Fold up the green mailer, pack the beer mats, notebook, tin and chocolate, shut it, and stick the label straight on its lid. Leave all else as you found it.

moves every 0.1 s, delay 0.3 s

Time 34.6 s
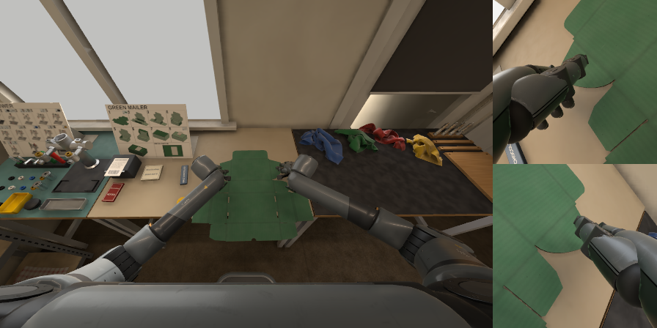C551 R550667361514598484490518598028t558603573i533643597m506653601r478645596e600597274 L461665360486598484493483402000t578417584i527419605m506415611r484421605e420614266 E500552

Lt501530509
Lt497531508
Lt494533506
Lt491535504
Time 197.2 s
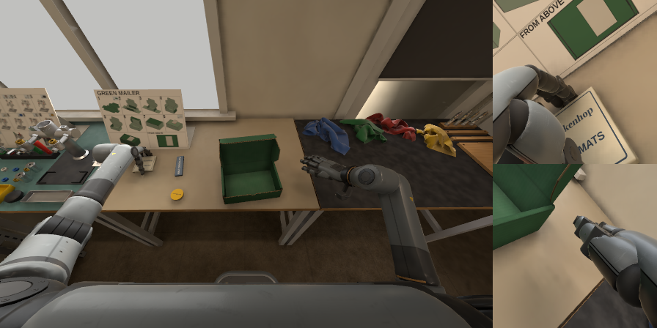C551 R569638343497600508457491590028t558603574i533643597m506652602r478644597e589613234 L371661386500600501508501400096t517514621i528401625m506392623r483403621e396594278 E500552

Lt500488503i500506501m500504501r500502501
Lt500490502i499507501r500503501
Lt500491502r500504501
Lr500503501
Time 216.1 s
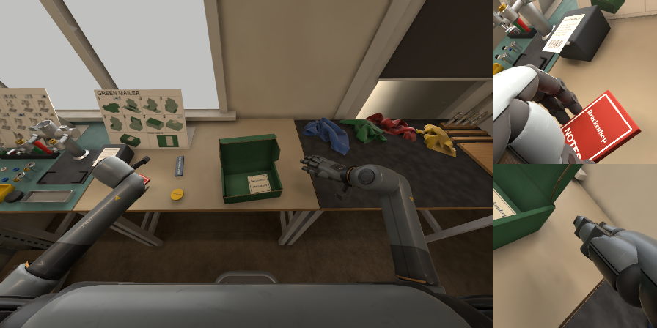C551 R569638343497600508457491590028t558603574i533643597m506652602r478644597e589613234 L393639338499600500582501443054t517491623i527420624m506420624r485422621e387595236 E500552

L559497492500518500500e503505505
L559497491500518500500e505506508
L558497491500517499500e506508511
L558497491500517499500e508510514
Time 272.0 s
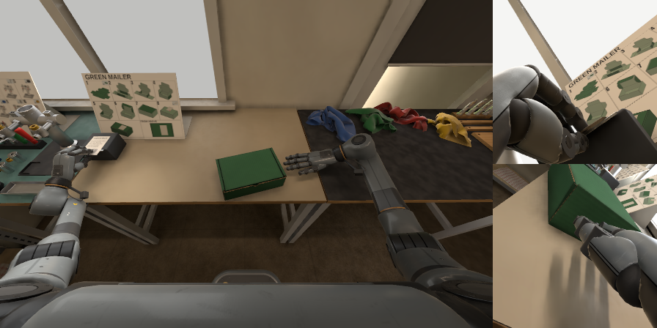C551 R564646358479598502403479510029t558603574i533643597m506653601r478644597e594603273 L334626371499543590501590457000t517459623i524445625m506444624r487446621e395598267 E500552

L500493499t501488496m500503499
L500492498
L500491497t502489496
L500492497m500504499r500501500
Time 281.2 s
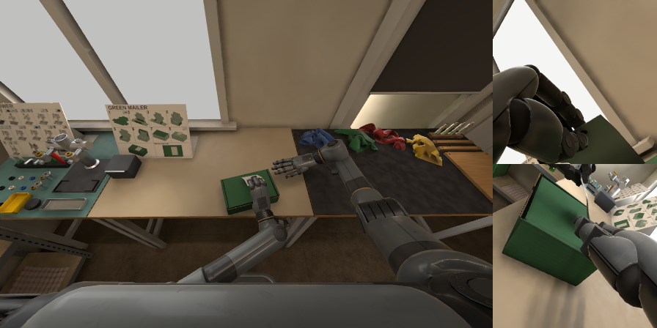C551 R553665367478597499403478498029t558603574i533643597m506653601r478644597e581598291 L510648348475544586512590458000t517459623i524447624m506445623r487448620e450621249 E500552

R488504497500499501500 L502510494e501499506
R487505498500498501500 L502510495500500500500e501499507
R488504499 L500510497e501500507
R493502499 L500506498
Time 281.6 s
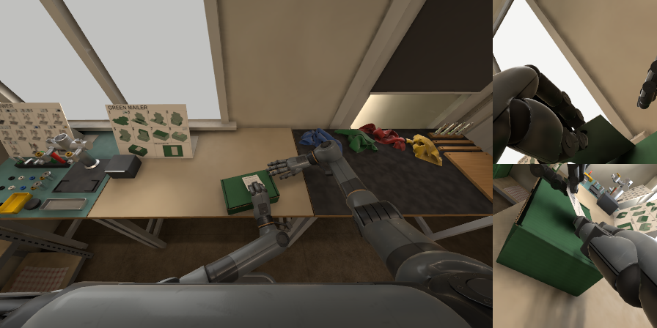C551 R547667366477597499403477497029t558603574i533643597m506653601r478644597e579600291 L510653345475544586512590458000t517459623i524447624m506445623r487448620e451621251 E500552

R498501499
hold
hold
hold
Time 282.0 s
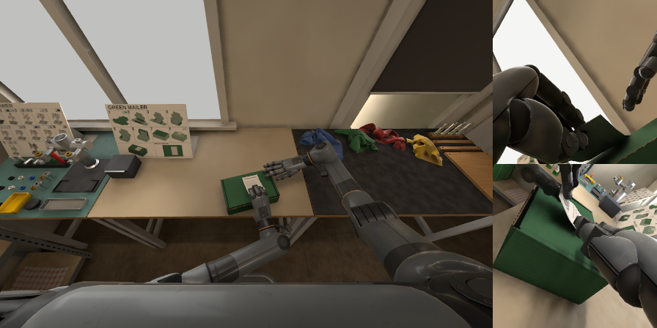C551 R544668366477597499403477495029t558603574i533643597m506653601r478644597e578601290 L511656344475544586512590458000t517459623i524447624m506445623r487448620e451621252 E500552

hold
R499500500
L499500501
R499499500
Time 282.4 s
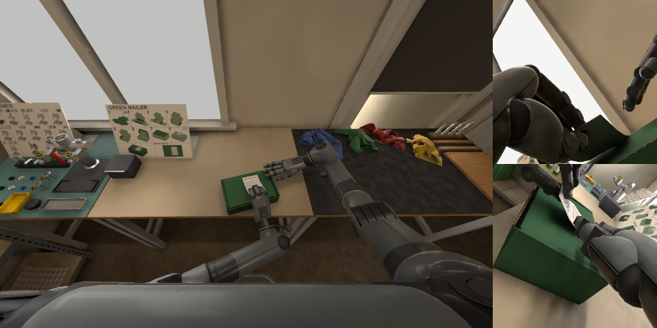C551 R544668366477597499403477495029t558603574i533643597m506653601r478644597e577601291 L511656344475544586512590458000t517459623i524447624m506445623r487448620e451621252 E500552

L500500500
hold
hold
R487503496500499500500
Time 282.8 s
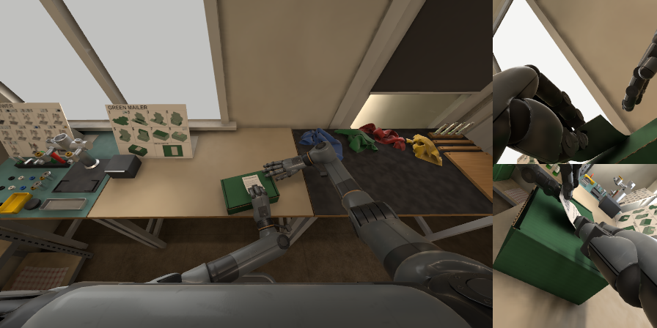C551 R544668366477597499403477495029t558603574i533643597m506653601r478644597e577601291 L510656344475544586512590458000t517459623i524447624m506445623r487448620e451621252 E500552

R474507492500498500500
R473510492
R481510495
R489509497
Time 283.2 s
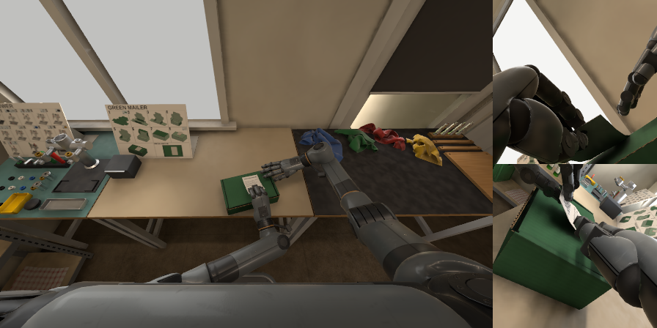C551 R538669364477597498403477494029t558603574i533643597m506653601r478644597e575602289 L510656344475544586512590458000t517459623i524447624m506445623r487448620e451621252 E500552

R496508499500500500500 L500501501
R499506500
R500505500 L500500501
R500505500
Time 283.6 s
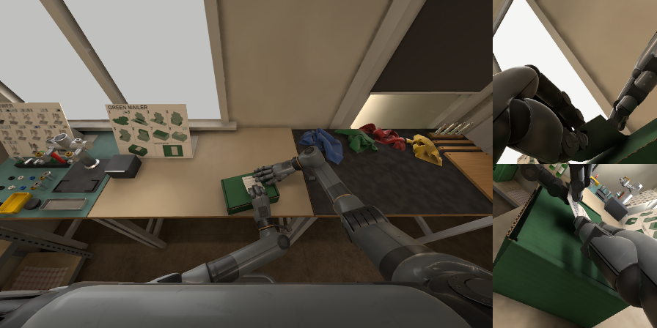C551 R533674363477597498403477494029t558603574i533643597m506653601r478644597e573604289 L510656344475544586512590458000t517459623i524447624m506445623r487448620e451621252 E500552

R500505500 L499500501
hold
R500502500i500499501
Rm500499501 Li499509496m500505498
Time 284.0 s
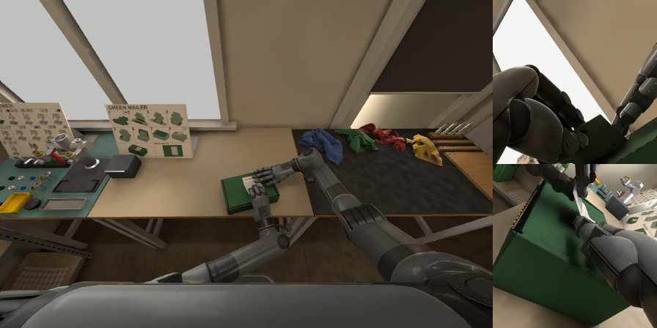C551 R533675363477597498403477494029t558603574i533644595m506653601r478644597e572603290 L510656344475544586512590458000t517459623i524447624m506445623r487448620e451621253 E500552

hold
Ri500498502 Lt502492497i499507497m500504498
R500503500i500498503m500499502 L500499500t501497499i500502499m500501499
Ri500497503 Lt500501500i500499500m500499500r500499500
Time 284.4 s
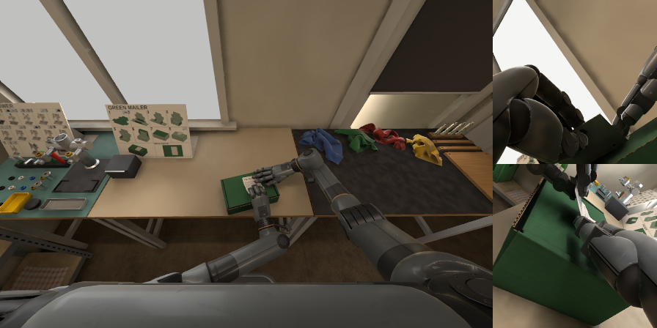C551 R533675363476597498403476494030t558603574i533644595m506654600r478644597e572603290 L510656344475544586512590458000t517459623i524447624m506445624r487448620e451621253 E500552

R500504500m500498502 L500498499t500501500i500498500m500498500r500498500
Rm500499501 L501497498t500502500i500498500m500498500r500497500
R501504499 L502497492t500502500i500497500m500497500r500497500
Ri500497504m500498502 L504497485t500505499i501493500m500494500r499493500
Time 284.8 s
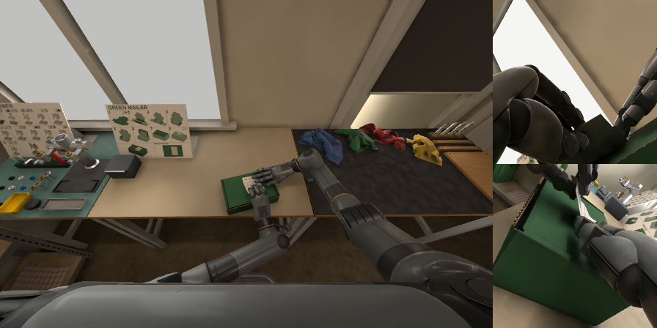C551 R532676363476597498403476494030t558603574i533644595m506654600r478644597e571603291 L510655344475544586512590458000t517462623i524446624m506444623r487447620e451621252 E500552

Ri500497504m500496504 L502497482499501500500t500506500m500496501r499493501
Rm500496504r500499501 L497496482497502499500t500505500r499494501
Rm500496504r500499502 L484495483493505498500t500504500m500499501e467502482
L473495486489508498500
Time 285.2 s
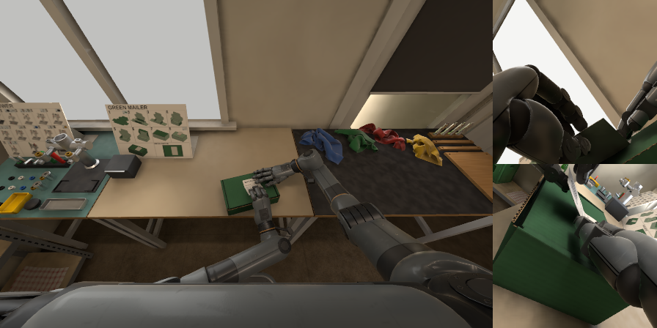C551 R532676363476597498403475493029t558603574i533643597m506654599r478645596e571603291 L511654338476545586512589456012t517468623i525439624m506439624r486440621e449621249 E500552

L466497495487509498500r500499500
Rm500496505r500497503 L463500505485509497500t499500500
Rr500496504 L463502513484508497500t499499500e454489495
Ri500499501m500495505r500497503 L465504516484507498500
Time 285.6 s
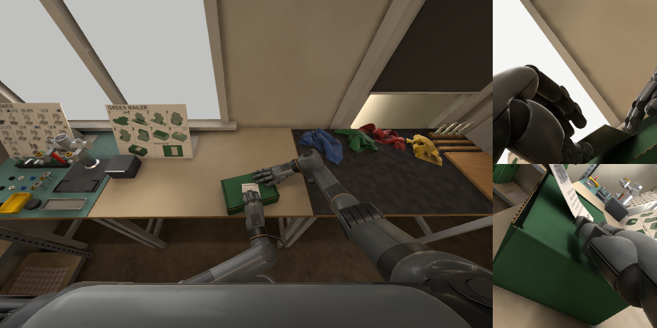C551 R533676363476597498403476493028t558603574i533642598m506654600r478645597e572603291 L500653334487560579509580440016t517471623i525438624m506438625r486438621e432621240 E500552

Rm500496505r500500499 L473507516487506499500
L482510513491505499500t500499500
Ri500499500m500496505 L491509508495503500500t500499500
Ri500499500r500499501 L497507503t500499500
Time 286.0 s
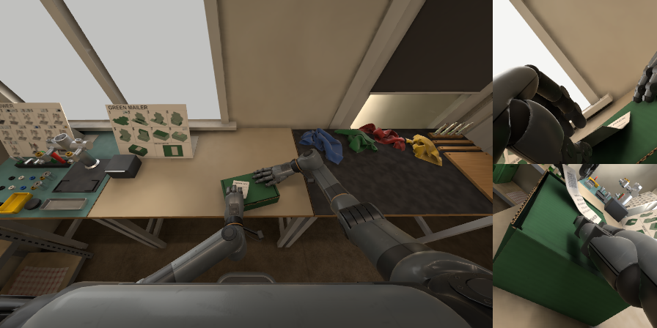C551 R532676363475597499403475493028t558603574i533642598m506653601r478644598e572603291 L488656339496575566504566425015t516470623i525438624m506438625r486438621e415616240 E500552

L500507501t500499500
Ri500498502 L501506500
Ri500499502r500498502 L500504501
Rm500495506 Lt501499501
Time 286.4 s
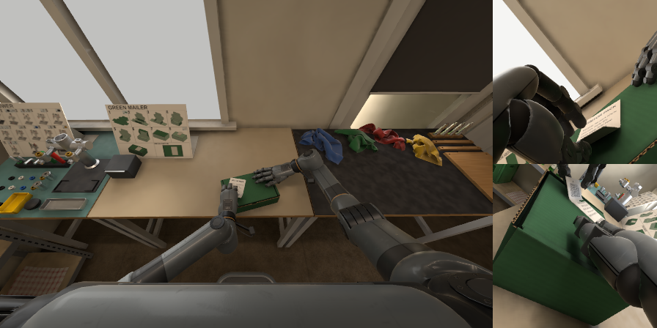C551 R532676363475597499403475493028t558603574i533641597m506654601r478644597e571603291 L485659341498578563502563422014t516469623i525438624m506438625r486438621e413615241 E500552

Ri500499502
Ri500501500m500495505r500499502
Rm500496504r500499502
Ri500501499 L500502501500502500500t501500500i500503501m500505500r500505500
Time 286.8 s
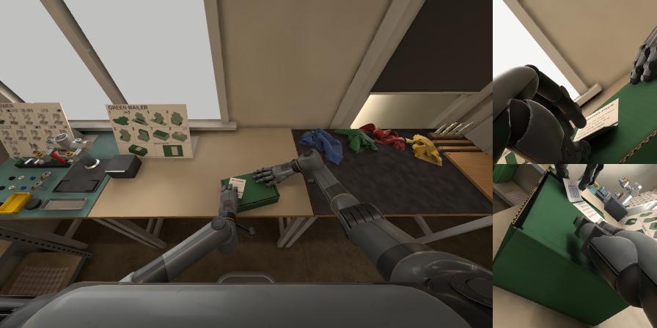C551 R532676363475597499403475494028t558603574i533641598m506653601r478643598e571603291 L485660341498578563502563422013t516468624i525438624m506438625r486438621e413615241 E500552

Ri500501498m500495505r500501500 L500500500501508500500
Ri500501499 L499498499501513499500i500505500m500505500r500505500
Ri500500499 L499496499501515499500i499507500m500505500r500506500
Rm500494506r500501499 L499496499501512500500i499506500m500505500r500505500
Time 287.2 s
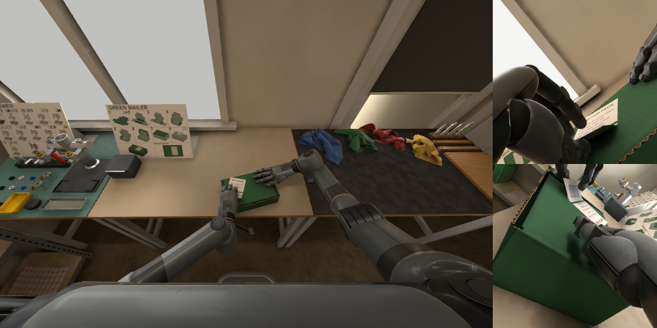C551 R532676363475597499403475494029t558603574i533642597m506653601r478644598e571603291 L485660340501577563498563423009t517467624i525440625m506442625r486441621e410614242 E500552

Ri500502497r500500499 L500499499500506500500t500499500i500503500m500501500r501506500
Ri500500499r500500499 L500500499500502500500t500494498i500502498m500500499
Rm500493507r500499500 Lt501488496i500504497m500501498
R501503500i500499501r500499501 Lt501484495i500506497m500503498
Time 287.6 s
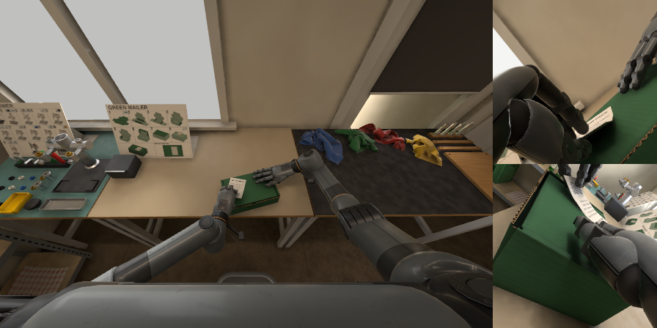C551 R533676363475597499403475493029t558603574i533643596m506653600r478645596e572603291 L485658340512577563485564425004t517467624i524447625m506447625r487447621e403610244 E500552

Rm500494507 Lt501488496i499507497
Rr500500501 Li499508497m500504498r500501500
Rm500494507 Lt501491497i499509496m500505498
Rm500493508
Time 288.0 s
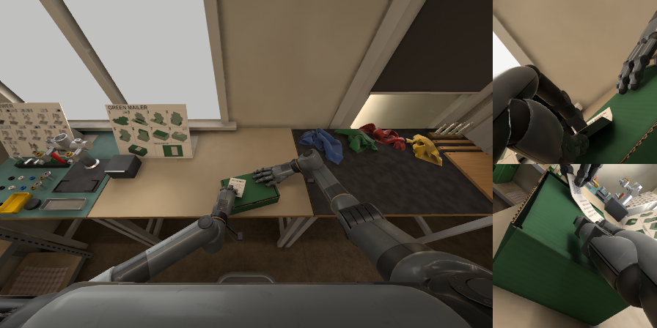C551 R532676363475597499403475493029t558603574i533643596m506653600r478644596e571603291 L485658340512576563485565425000t517460622i524446624m506446624r487450621e402609244 E500552

L500499500
L501497503
L501494505i499508497r500501500
L501493505
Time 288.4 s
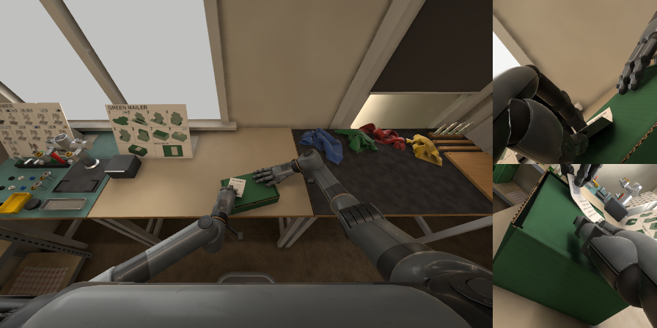C551 R532676363475597499403475493029t558603574i533643596m506653601r478645597e571603291 L485658340512576563485565425000t517460622i524447624m506447624r487450621e402609244 E500552

L501493505m500504498
L501492506
L501492506
L501492506
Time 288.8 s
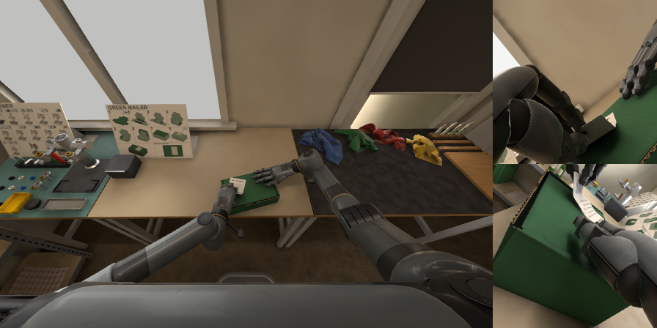C551 R532676363475597499403475493029t558603574i533643596m506653601r478645597e571603291 L486655342512576563485565425000t517460622i524448624m506447624r487451621e402609246 E500552

L501494505
Rm500493508 L500497503
hold
Rm500493507
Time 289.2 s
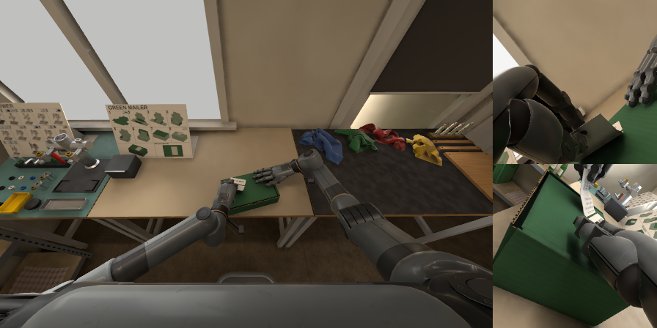C551 R532676363475597499403475493029t558603574i533643596m506653601r478645597e571603291 L486652344512576563485565425000t517460622i524448624m506447624r487451621e401609248 E500552

Rm500492508
L500499502
Rm500493507 L501494504
L501489507
L501487507
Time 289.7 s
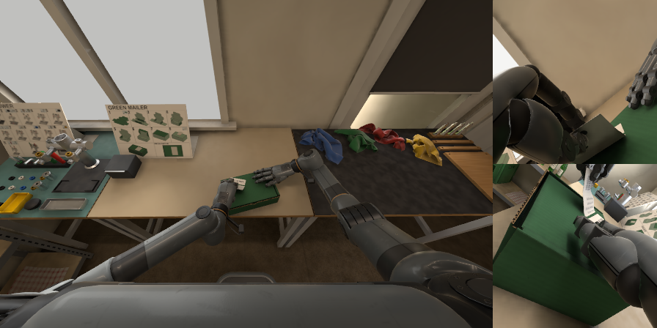C551 R532676363475597499403475493029t558603574i533643596m506653602r478645597e571603291 L486652344512576563485564425000t517460622i524448624m506447624r487451621e401608248 E500552

Rr500499501 L501486507
L501488506
Rr500501499 L502488507
L502485506
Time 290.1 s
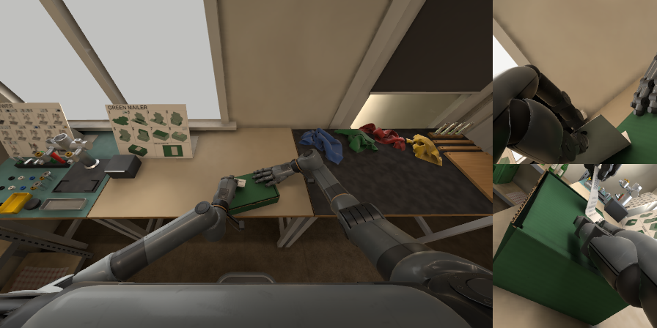C551 R532676363475597499403475493029t558603574i533643596m506653601r478645597e571603291 L487647346512576563485564425000t517460622i524448624m506448624r487451621e400608251 E500552

R502503500r500500499 L502484504
R503500501r500501499 L503484502502498500500t502490497m500505498
R508495502r500499500 L507488501504495500500
R516486504r500499501 L515496500508491500500
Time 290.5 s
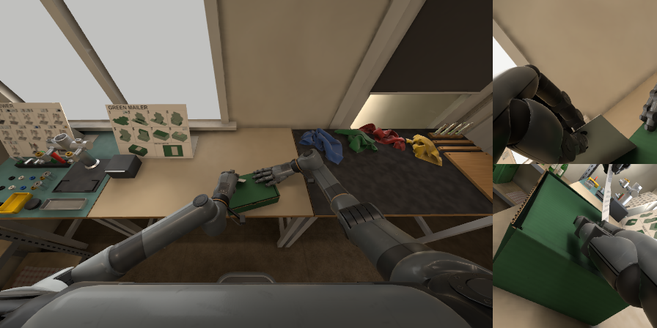C551 R532676363475597499403475493029t558603574i533643596m506653601r478645597e571603291 L487640349512576563485564425000t517460622i524448624m506448624r487451621e399606254 E500552

R526482505500501498500 L520501500511488501500
R535482508500502499500m500502498 L521502499512487501500
R537485508500503500500m500506494 L520502499511487501500
R529489507m500506494 L519503500511488501500
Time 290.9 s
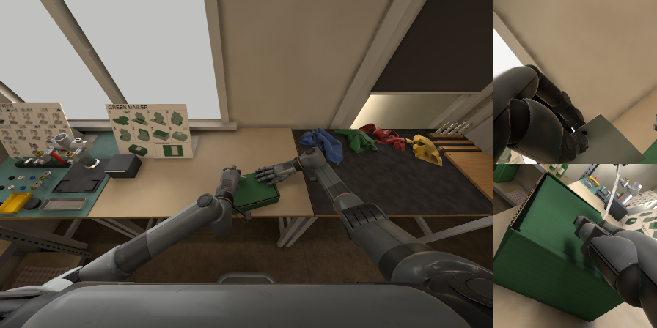C551 R537672364477597499403477493025t558603574i533643596m506647608r478644597e576602290 L492637350505571571492571430000t517460622i524448624m506448624r487451621e410613252 E500552

R519494504499501500500 L519505500510489500500
R511497503499501500500 L519505500510490500500
R508498501500501500500 L520505500510489501500
R506499500500501499500 L520506500510489501500
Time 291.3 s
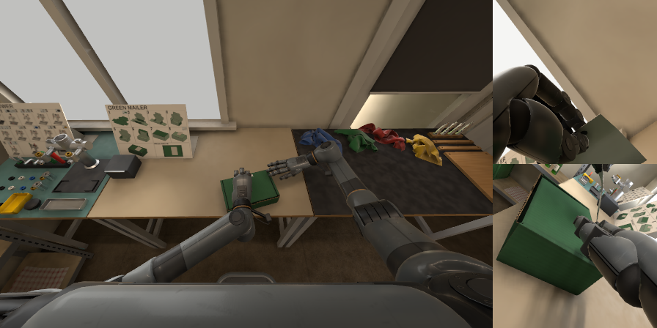C551 R552666367477597499403477497028t558603574i533643596m506652602r478644597e580598292 L500638350489557582505582443000t517461623i524448624m506448624r487451621e427620251 E500552

R505500500500501499500 L518505500508491500500
R503500501 L509502500
hold
hold
